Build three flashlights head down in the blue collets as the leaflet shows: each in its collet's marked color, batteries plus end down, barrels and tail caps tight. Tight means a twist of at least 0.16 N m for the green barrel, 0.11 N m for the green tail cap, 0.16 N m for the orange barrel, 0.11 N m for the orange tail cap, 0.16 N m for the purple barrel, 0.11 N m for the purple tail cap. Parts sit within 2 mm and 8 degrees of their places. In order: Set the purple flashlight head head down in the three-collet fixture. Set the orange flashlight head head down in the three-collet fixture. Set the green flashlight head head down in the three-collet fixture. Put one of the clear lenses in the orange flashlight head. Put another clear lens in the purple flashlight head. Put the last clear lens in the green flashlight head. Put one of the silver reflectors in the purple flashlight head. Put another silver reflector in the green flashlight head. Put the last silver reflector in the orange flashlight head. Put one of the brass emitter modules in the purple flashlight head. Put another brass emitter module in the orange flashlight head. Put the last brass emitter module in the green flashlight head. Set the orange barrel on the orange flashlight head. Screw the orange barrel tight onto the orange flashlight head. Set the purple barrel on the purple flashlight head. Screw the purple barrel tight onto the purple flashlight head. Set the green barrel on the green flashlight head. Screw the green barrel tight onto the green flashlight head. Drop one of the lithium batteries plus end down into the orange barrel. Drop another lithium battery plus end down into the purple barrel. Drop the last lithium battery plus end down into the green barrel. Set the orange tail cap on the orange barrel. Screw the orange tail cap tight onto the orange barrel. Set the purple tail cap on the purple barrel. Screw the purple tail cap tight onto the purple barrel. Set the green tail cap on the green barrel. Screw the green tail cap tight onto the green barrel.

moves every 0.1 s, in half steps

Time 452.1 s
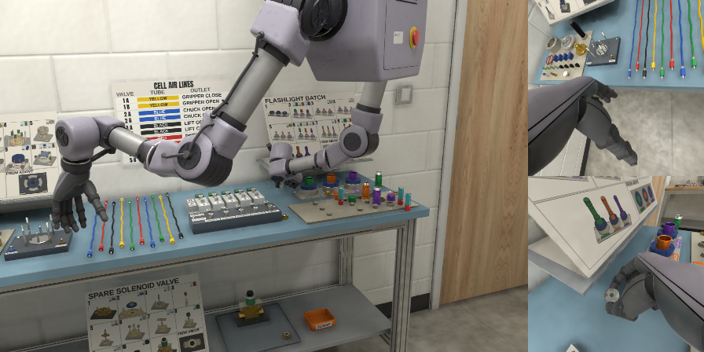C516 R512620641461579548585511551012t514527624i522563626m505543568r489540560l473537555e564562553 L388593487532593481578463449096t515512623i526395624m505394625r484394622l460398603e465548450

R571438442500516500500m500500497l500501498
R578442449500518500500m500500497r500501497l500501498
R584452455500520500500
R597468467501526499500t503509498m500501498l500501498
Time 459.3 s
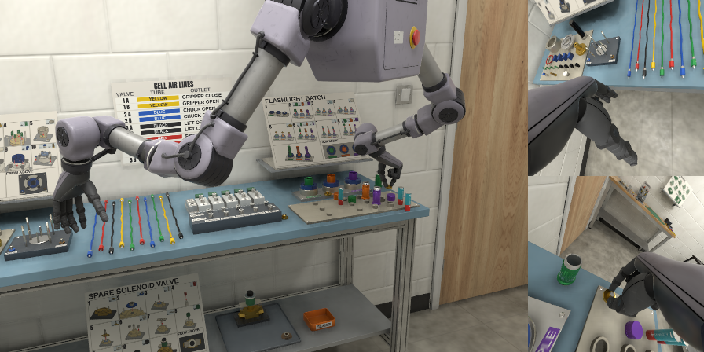C516 R610620636500600500598500519001t515536624i522560625m505543566r489540559l473538554e635541573 L388593487532593481578463449096t515512623i526395624m505394625r484394622l460398603e465548450

R435458542500464500500
R435452542501464501500
R435448542501464501500m500501498r500501499l500501498
R436454540500464500500
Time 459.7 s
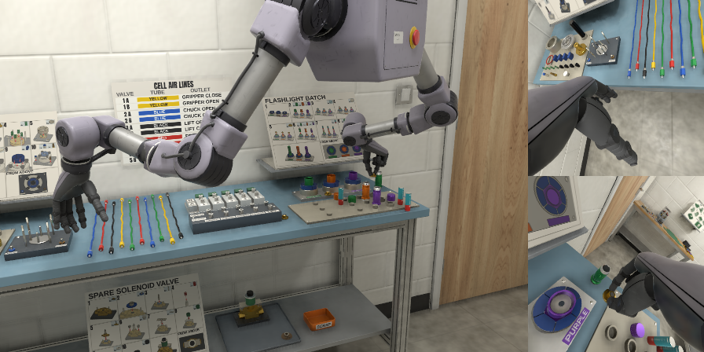C516 R596610644500600500590500543002t515536624i522560625m505544564r488542557l472539551e631543576 L388593487532593481578463449096t515512623i526395624m505394625r484394622l460398603e465548450

R435464542500462500500
R436480540500464500500m500501499r500501499l500501500
R442494538500466500500
R455506528501476501500
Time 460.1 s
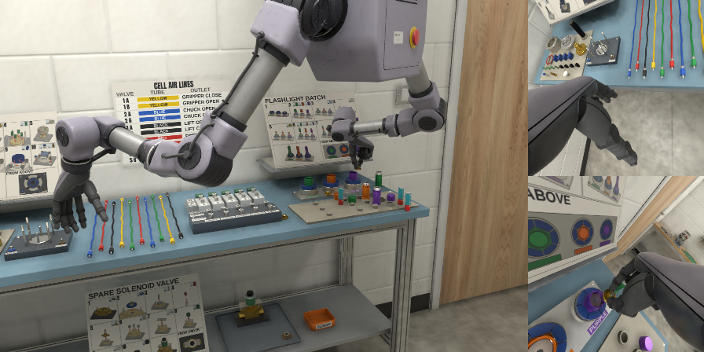C516 R585606652500600499579500562002t515536624i522560625m505545562r488543556l472540551e623547578 L388593487532593481578463449096t515512623i526395624m505394625r484394622l460398603e465548450

R474514516501486501500
R490512507
R496506501500498500500
R500500500
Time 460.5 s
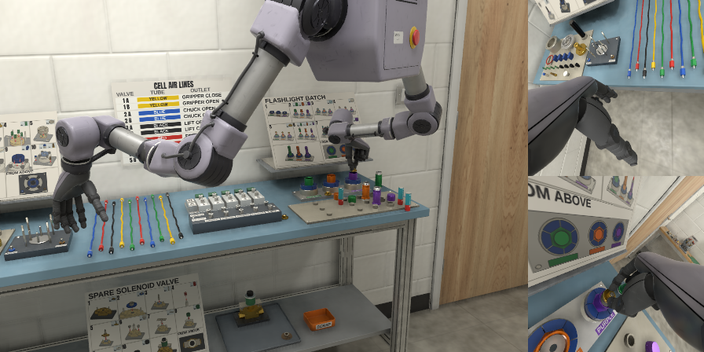C516 R582609654500600499574500567002t515536624i522560625m505545562r488543556l472540551e619550577 L388593487532593481578463449096t515512623i526395624m505394625r484394622l460398603e465548450

hold
hold
hold
R499500499504500496500
R496502496509500492500
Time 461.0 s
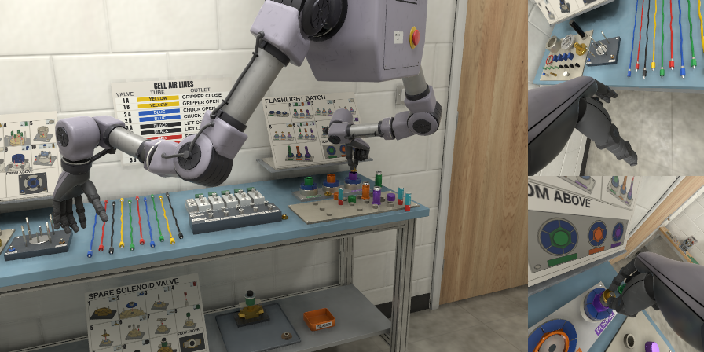C516 R582608654501600501574499567002t515536624i522560625m505545562r488543556l472540551e619550577 L388593487532593481578463449096t515512623i526395624m505394625r484394622l460398603e465548450

R493504493509500492500
R496504496506500495500
R499504499
R500504500
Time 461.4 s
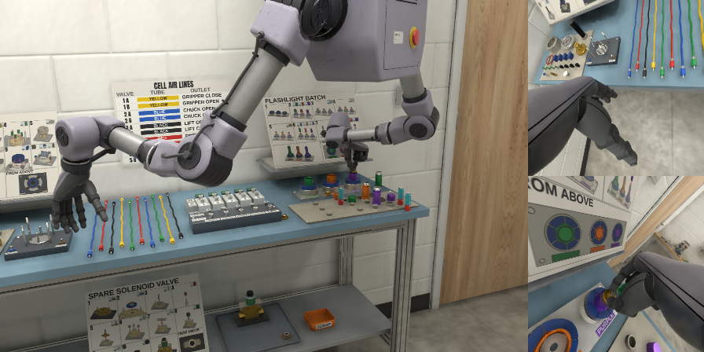C516 R581609653505600505574493567002t515536624i522560625m505545562r488543556l472540551e615553574 L388593487532593481578463449096t515512623i526395624m505394625r484394622l460398603e465548450

R500504500
R500504500
R500508500i499491497
R500510500
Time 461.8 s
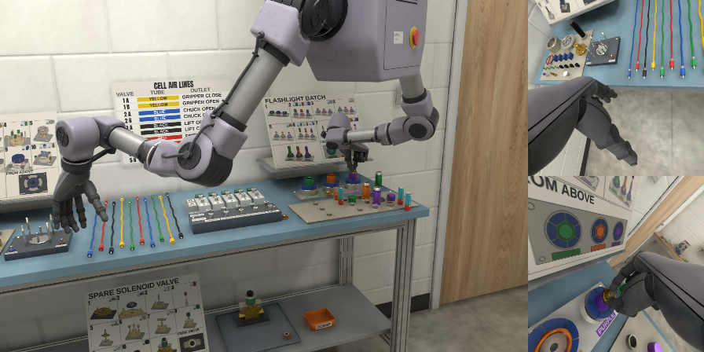C516 R581610653505600505574493567002t515536624i522560625m505545562r488543556l472540551e615553573 L388593487532593481578463449096t515512623i526395624m505394625r484394622l460398603e465548450

R500508500
hold
hold
R500500500500498500500t501505499i500494498
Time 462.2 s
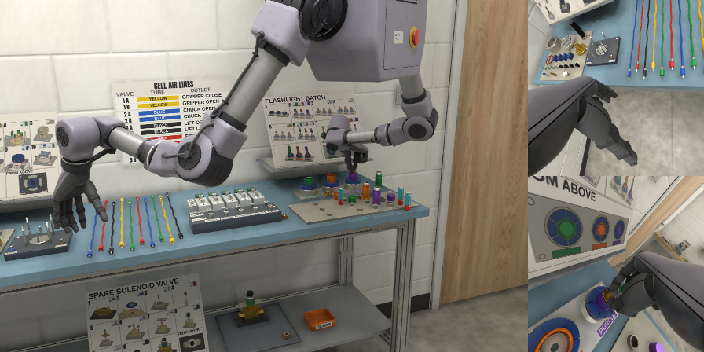C516 R581611653505600505574493567002t515536624i522560625m505545562r488543556l472540551e615553573 L388593487532593481578463449096t515512623i526395624m505394625r484394622l460398603e465548450

Rt500502500i500498500
R500498500t500499500i500501500
R501498499500502500500
R501500499t500498500i500501500
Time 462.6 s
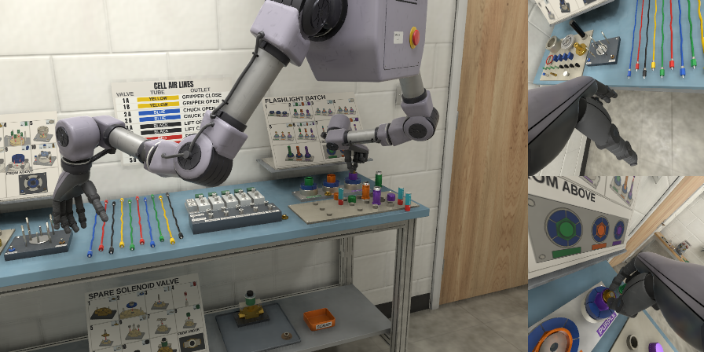C516 R581611653505600505574493567004t515535624i522561625m505545562r488543556l472540551e615553573 L388593487532593481578463449096t515512623i526395624m505394625r484394622l460398603e465548450

Ri500501500
Rt500496500i500503500
R497498500t500490500i500507500m500499503r500499503l500499502
R492490494501504501500t501485500i501510500m500498507r500499505l500499504
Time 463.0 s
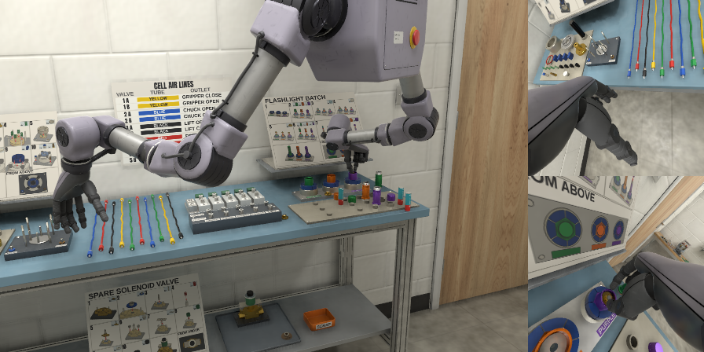C516 R581610653505600505574493566012t515529624i522566625m505544564r488542557l472540552e615553573 L388593487532593481578463449096t515512623i526395624m505394625r484394622l460398603e465548450

R482484487501512504500t501485500i501507500m500499508r500499505l500499504
R457486466504530510500t500494500m500500506r500499506l500499505
R431494447507550516500t500500501m500500505r500499505
R413506433509560519500t500503501r500499504l500499503
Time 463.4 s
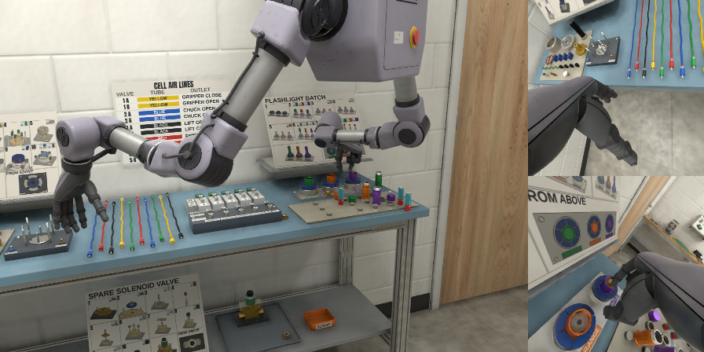C516 R571608645498600508589498546023t515520624i523571625m505543573r489541565l473538558e607557570 L388593487532593481578463449096t515512623i526395624m505394625r484394622l460398603e465548451

R412516432512562516500l500499502
R419536436512558513500
R431552444511548512500
R453552462507534507500
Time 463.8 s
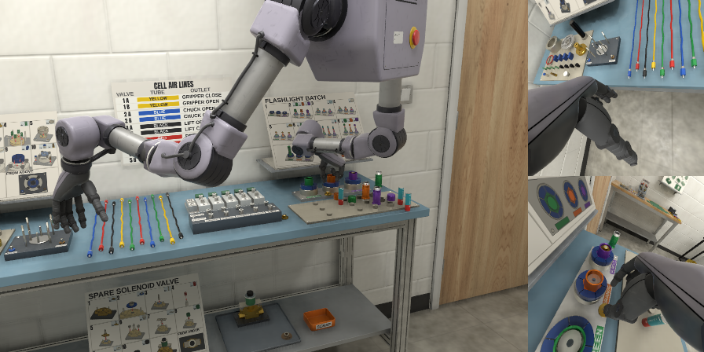C516 R555616633494598519599505509021t515521625i523571625m505543574r489540566l473538559e586563560 L388593487532593481578463449096t515512623i526395624m505394625r484394622l460398603e465548451

R477540481504518504500
R492522494
hold
R500500500500500500500
hold
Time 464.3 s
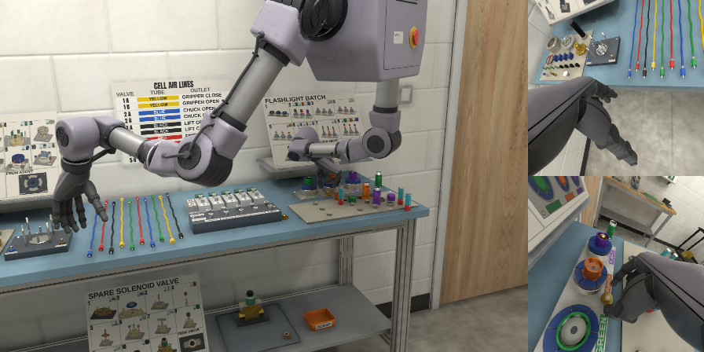C516 R553620632494598520600505504021t515521625i523571625m505543574r489540566l473538559e582563558 L388593487532593481578463449096t515512623i526395624m505394625r484394622l460398603e465548450

R501502501t500502500i500499500
R501510501t500506500i500496500
R501520501i500496500
R501526501t500505500i500496500
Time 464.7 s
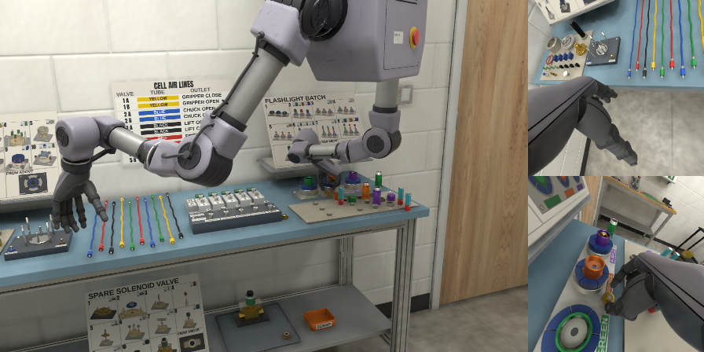C516 R554622632494598520600505504015t515526625i522568625m505543574r489540566l473538559e581563559 L388593487532593481578463449096t515512623i526395624m505394625r484394622l460398603e465548450

R501526501t500505500i500496500
R500516500t500505500i500496500
Rt500505500i500496500
Rt500505500i500495500
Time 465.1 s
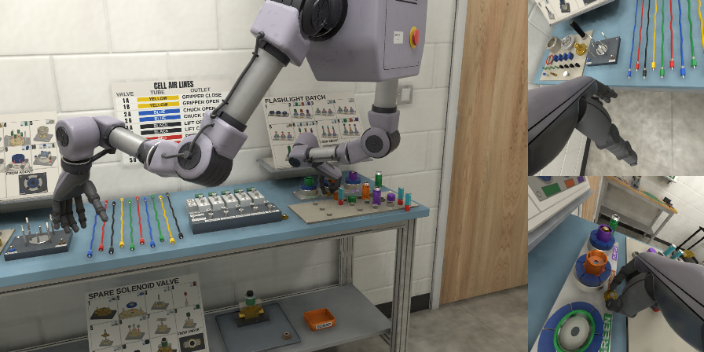C516 R554626632494598520600506504006t515532625i522563626m505543574r489540566l473538559e581563559 L388593487532593481578463449096t515512623i526395624m505394625r484394622l460398603e465548450

Rt500505500i500495500
Rt500506500i500495500
Rt500501499i500494500
R501502499t500504498i500498499
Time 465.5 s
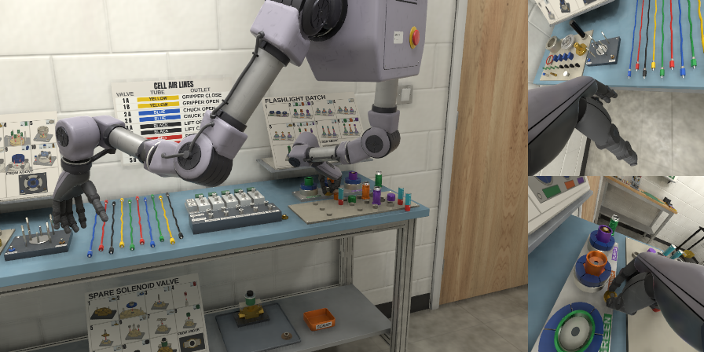C516 R554625632494598520600505504003t515533625i521559626m505543574r489540566l473538559e581563559 L388593487532593481578463449096t515512623i526395624m505394625r484394622l460398603e465548450

R501500499t500509497i499494497m500500499r500500499l500500499
R502492496t501513497i499492497m500500497r500500497l500500497
R503478494t501511497i499491497
R510454496500496500500t502509497i499489496m500500497r500500497l500500498
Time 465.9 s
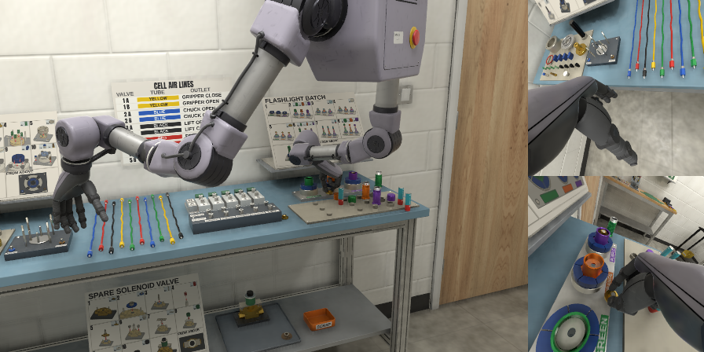C516 R554623631494598520600506504000t514537624i522561626m505543571r489540563l473538557e582563558 L388593487532593481578463449096t515512623i526395624m505394625r484394622l460398603e465548450

R518436499500492500500t502507498m500500497r500500497l500500498
R528428518500484500500i499489496m500500497l500500498
R528432539500480500500m500500497r500500497l500500498
R520450563500482500500
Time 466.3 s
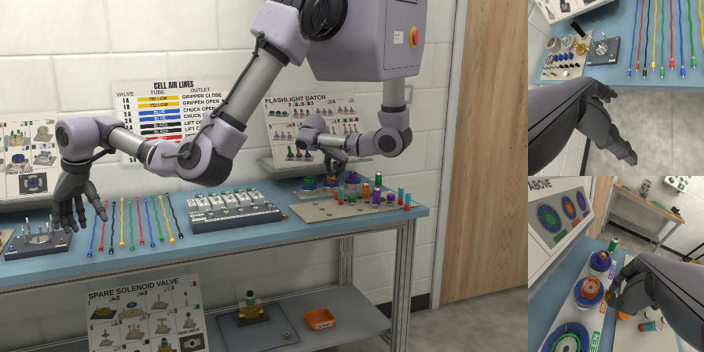C516 R559608636491598519599506516001t514536624i522560626m505543567r489540559l473538554e590562560 L388593487532593481578463449096t515512623i526395624m505394625r484394622l460398603e465548450

R506476571500486500500m500500497r500501497l500501498
R498500557500490500500
R499512528
R501512510t502509497m500501498r500501499l500501498
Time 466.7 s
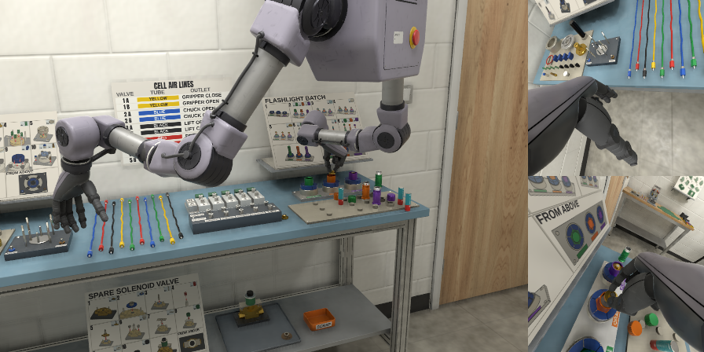C516 R559608645490598518598506521001t514536624i522560626m505543565r488541557l473539553e592561569 L388593487532593481578463449096t515512623i526395624m505394625r484394622l460398603e465548450

hold
hold
hold
R496500498503500492500
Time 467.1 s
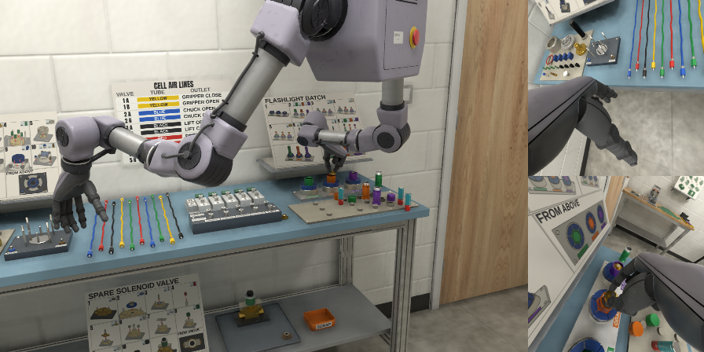C516 R559609646491598519598505521001t514536624i522560626m505544563r488542556l472539551e592561569 L388593487532593481578463449096t515512623i526395624m505394625r484394622l460398603e465548450

R490500498503500486500
R487502498505500487500t503508498m500501499r500501499l500501500
R493504498505500490500
R500504500
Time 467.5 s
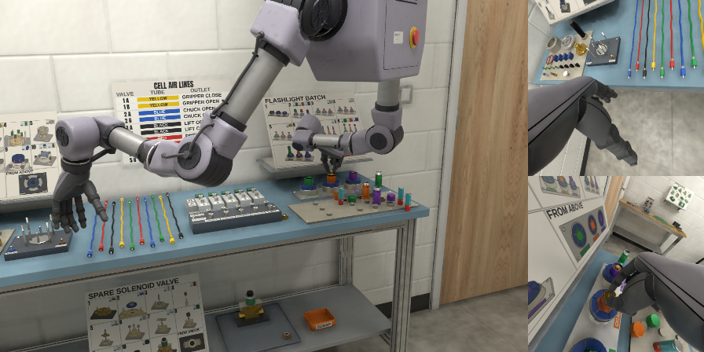C516 R558609646499598522598496521002t516536624i522560626m505545562r488543556l472540551e586562567 L388593487532593481578463449096t515512623i526395624m505394625r484394622l460398603e465548450

R500504500
R499504501
R500506500
R500506500
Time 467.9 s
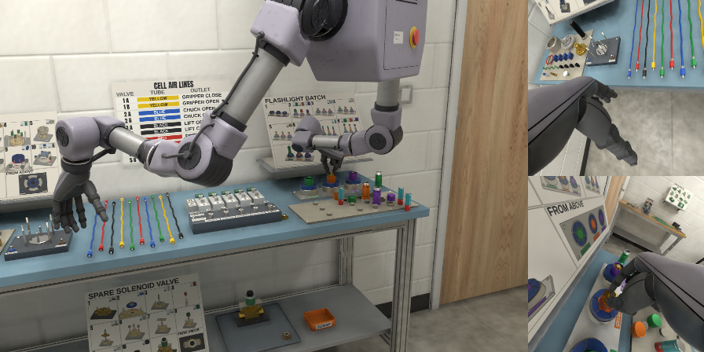C516 R558610646499598522598496521002t516536624i522560626m505545562r488543556l472540551e585562567 L388593487532593481578463449096t515512623i526395624m505394625r484394622l460398603e465548450

R500508500
R500506500
hold
hold
Rt501504499i500495498
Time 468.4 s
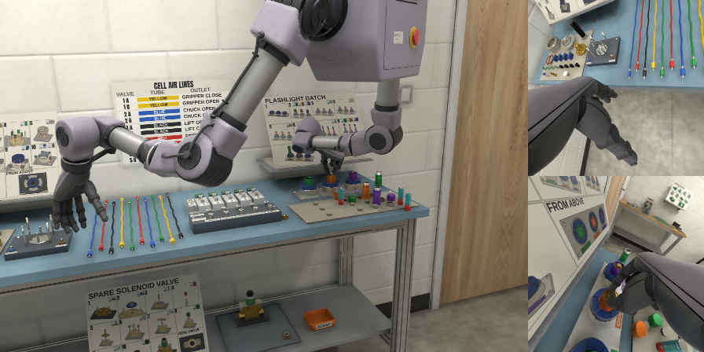C516 R558611646499598522598496521001t516536624i522559625m505545562r488543556l472540551e585562567 L388593487532593481578463449096t515512623i526395624m505394625r484394622l460398603e465548450

R500498500500498500500t501500500i500500501
Rt500499500i500501500
R500500500500500500500t500499500
Rt500499500i500500499
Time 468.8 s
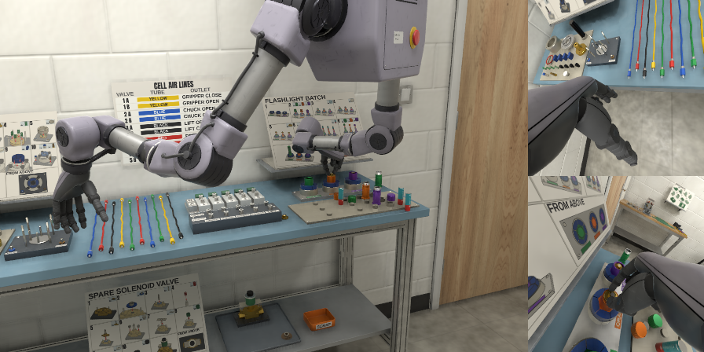C516 R558611646499598522597496522003t516535624i522561626m505545562r488543556l472540551e586562567 L388593487532593481578463449096t515512623i526395624m505394625r484394622l460398603e465548450

Rt500498500i500501500
Rt500493500i501505500m500500501r500500501
R499498499t499487500i501508500m500499505r500498505l500499504
R497490497499494499500t499483500i501510500m500498507r500497506l501497505
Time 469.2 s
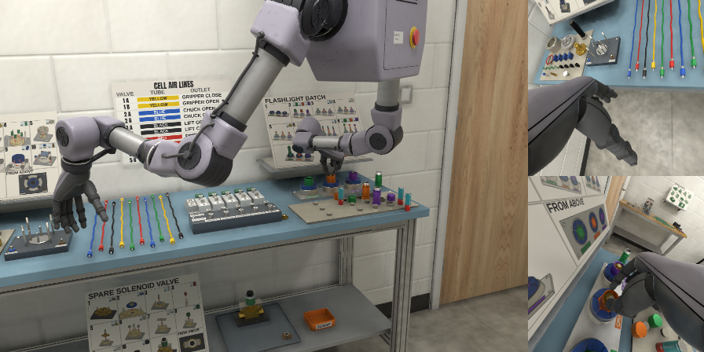C516 R558611646499598522598496522011t516529624i522565625m505545564r488542557l472540552e585562567 L388593487532593481578463449096t515512623i526395624m505394625r484394622l460398603e465548450

R495482491496484498500t499489500m500498508r500498507l501498506
R488486484496466498500t500497500i500503500m500500506r500499505l500499504
R482494475494448497500m500500504r500500504l500500503
R477500469493436496500t500502500
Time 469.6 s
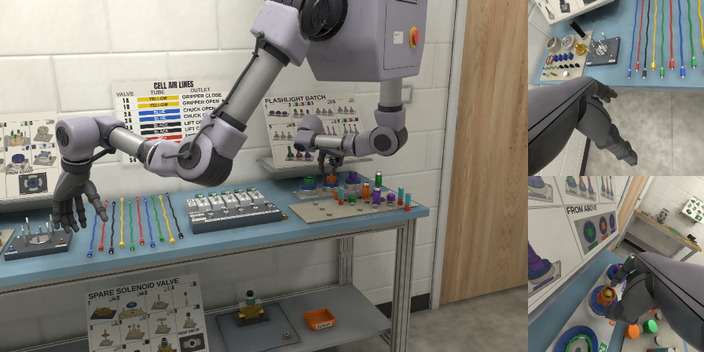C516 R556608643496598518590496543023t515520624i523572626m505543573r489540565l473538558e589562562 L388593487532593481578463449096t515512623i526395624m505394625r484394622l460398603e465548450

R476500468493432493500m500500501l500500501
R474500469493432493500m500500501
R474500469495430494500
R474500469496430493500
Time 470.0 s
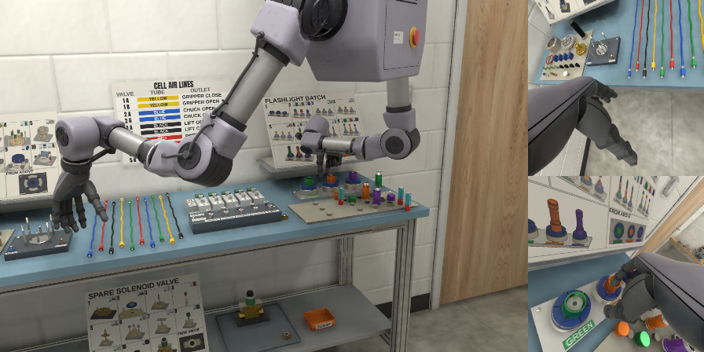C516 R550608636495599510559495580022t515521624i523572626m505543574r489540566l473538559e594562551 L388593487532593481578463449096t515512623i526395624m505394625r484394622l460398603e465548450

R476502468497430491500
R473502468497432491500
R473502468499432493500
R473504468500430492500
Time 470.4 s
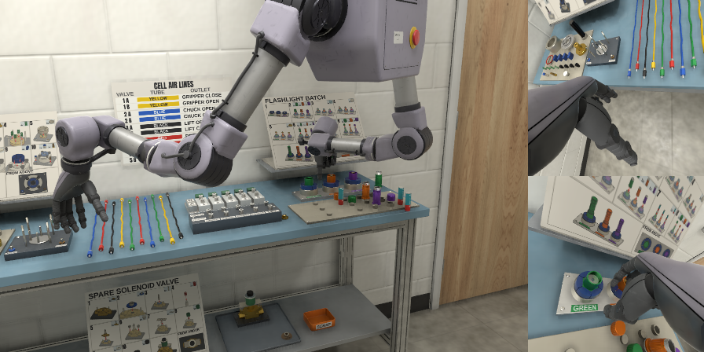C516 R545608629497600507514494599022t515521624i523572626m505543574r489540566l473538559e600561543 L388593487532593481578463449096t515512623i526395624m505394625r484394622l460398603e465548451

R474506467500430492500
R474508467502432493500
R473508465502432493500
R473510465504432493500
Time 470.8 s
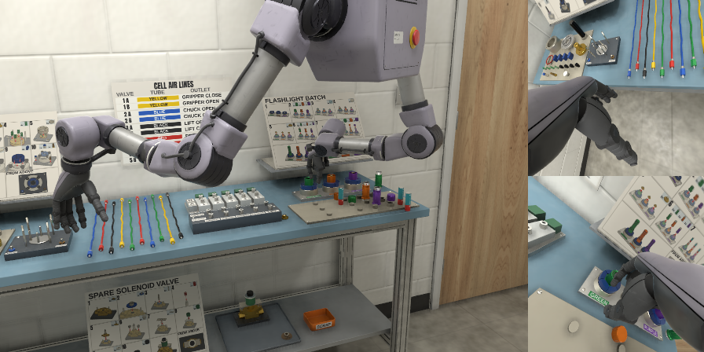C516 R540609623501600507472493596022t515521624i523572626m505543574r489540566l473538559e604559538 L388593487532593481578463449096t515512623i526395624m505394625r484394622l460398603e465548451

R473508465504430493500
R476510465506430495500
R476510468506432495500
R474512467507430496500
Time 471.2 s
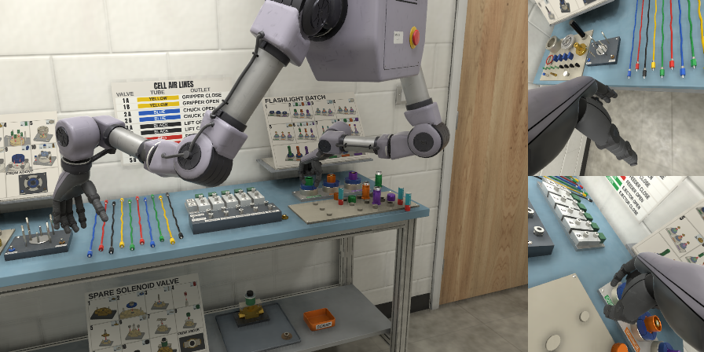C516 R535611616502599513425493566022t515521624i523572626m505543574r489540566l473538559e608558536 L388593487532593481578463449096t515512623i526395624m505394625r484394622l460398603e465548451

R473512465506430497500
R476512465507430499500
R477510467507432499500
R474510467507432499500
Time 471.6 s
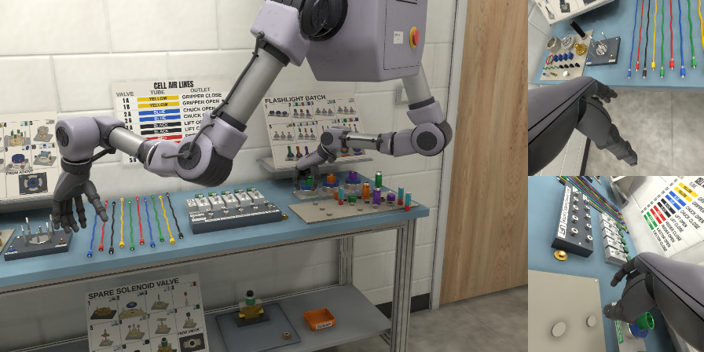C516 R530614610497598519404492528022t515521624i523572626m505543574r489540566l473538559e611557539 L388593487532593481578463449096t515512623i526395624m505394625r484394622l460398603e465548451

R474510467507430502500
R474510467506430503500
R477510467506430503500
R476510468507430504500
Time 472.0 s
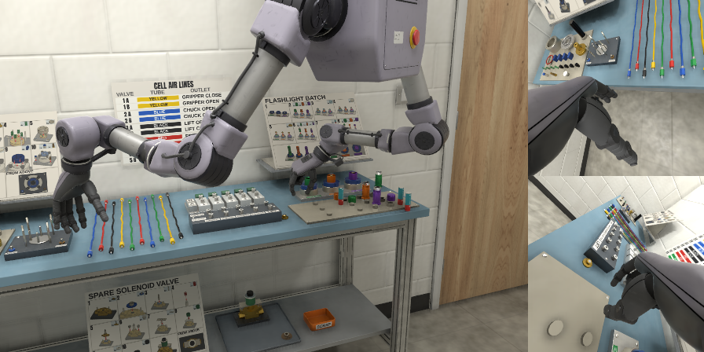C516 R524616602486597521404492474022t515521624i523572626m505543574r489540566l473538559e611558546 L388593487532593481578463449096t515512623i526395624m505394625r484394622l460398603e465548451

R477510467505430506500
R478510468505430506500
R476510468505428506500
R476510468504430507500
